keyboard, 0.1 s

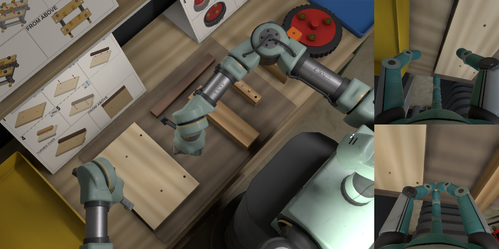R 3 1244 412, -1 100 -1, 90 1 43, 2, tips 0 -10 147, 8 4 146, -8 3 146. L -212 1202 252, 0 100 0, -2 0 100, 77, tips 0 52 147, 38 -22 147, -38 -22 147. Base. Camera 1345, 0 93 37, 100 0 0

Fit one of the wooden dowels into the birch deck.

R> a3 f7 s11 x2 thumb 0 1 -1 L> x20 thumb 0 -4 0 index -3 2 0 middle 3 2 0
